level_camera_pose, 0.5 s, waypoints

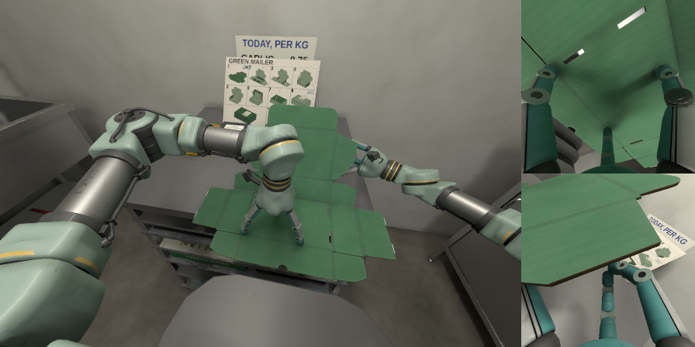R 244 365 526, -76 2 65, 63 -23 74, 71, tips 0 -113 127, 7 4 146, -8 4 147. L 35 438 299, 1 100 2, 20 -2 98, 142, tips 0 82 147, 71 -41 146, -70 -42 147. Base. Head 11 41. Camera 1303, 0 66 75, 100 0 0
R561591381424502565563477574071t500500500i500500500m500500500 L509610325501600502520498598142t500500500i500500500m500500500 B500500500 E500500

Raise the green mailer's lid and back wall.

R555590371416497554552472581072t500497497i500500501m500499500 L508611325500600500519500598133t500496501i495502502m503502501
